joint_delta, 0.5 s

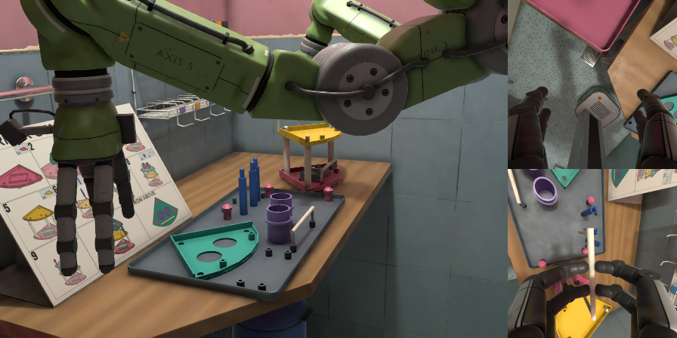R joints 3 -37 96 57 45 -113 22, 533 -186 226, 40 11 -91, 88 23 41, 6, tips 18 -11 130, 18 10 131, -18 10 130, -18 -11 130. L joints 46 -36 94 58 114 155 -156, 330 451 196, 0 0 -100, 71 -70 0, 126, tips 18 74 147, 18 -74 147, -18 -74 147, -18 74 147. Torso joints 758. Base. Camera -141 731 409, 63 -73 -27, -77 -64 -4

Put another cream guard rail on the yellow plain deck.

R682610457415571486353497t500501500i500498499m500497499r500503498 L500500500500499500500500 B500500500
